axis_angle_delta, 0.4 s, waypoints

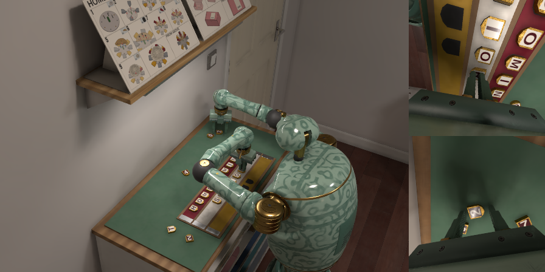R 678 -310 25, 0 0 -100, -84 -55 0, 51. L 422 -122 38, 2 -15 -99, 99 10 1, 8. Base. Camera -316 1269 1407, 45 -65 -61, -81 -59 3

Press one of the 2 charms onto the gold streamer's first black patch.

right position: 0.0 0.0 0.0; rotation: 0.02 0.15 0.99 0.3; gripper: 0.0
left position: 0.0 0.0 -0.6; rotation: 0.90 0.36 -0.25 0.1; gripper: 0.9
base: 0.0 0.0 0.0
